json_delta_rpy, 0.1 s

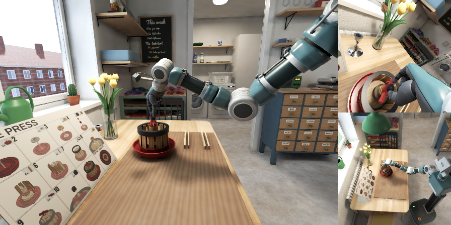R 461 -621 950, 0 1 -100, 11 -99 -1, 13, tips 15 27 124, 15 66 125, 7 43 75, -10 40 66, -22 39 59. Base. Camera 595 99 1136, -28 -93 -24, -96 29 -1

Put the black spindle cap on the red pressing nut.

{"arm": {"grip": 0.16}}
